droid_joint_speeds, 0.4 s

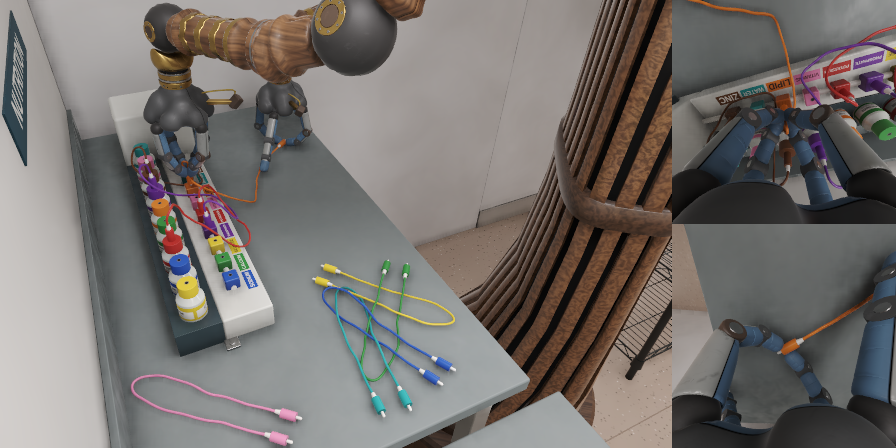R joints 32 31 -76 61 32 -72 33, 645 -149 861, 0 0 -100, 100 -2 0, 11, tips 0 -15 163, 143 0 160, 0 15 163, -146 0 158. L joints 27 38 -65 64 30 -83 7, 739 182 978, 4 5 -100, -93 36 -2, 0, tips 0 12 178, 10 0 178, 3 -8 180, -10 0 179. Torso joints 708. Base. Camera 219 988 1562, 19 -75 -63, -97 -24 1

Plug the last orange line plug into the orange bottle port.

[0.00, 0.00, 0.00, 0.00, 0.00, 0.00, 0.00, 1.00, 0.000, 0.042, -0.041, -0.028, 0.000, 0.025, 0.001, -0.066, -0.066, 0.024, 0.000, 0.021, 0.00, 0.00, 0.00, 0.00, 0.00, 0.00, 0.00, 1.00, 0.000, 0.000, 0.000, 0.000, 0.000, 0.000, 0.000, 0.000, 0.000, 0.000, 0.000, 0.000, 0.000, 0.000, 0.000, 0.000]
